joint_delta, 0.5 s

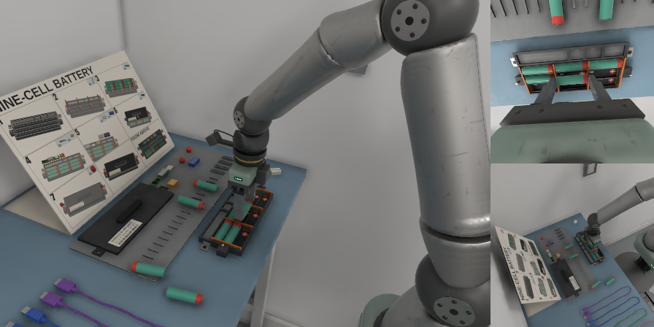R joints 12 19 -13 119 6 43 -29, 434 -166 845, 0 0 -100, 0 -100 0, 64. Torso joints 411. Camera 229 459 1379, 27 -80 -54, -93 -37 8

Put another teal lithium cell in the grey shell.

R503512503505505483496491
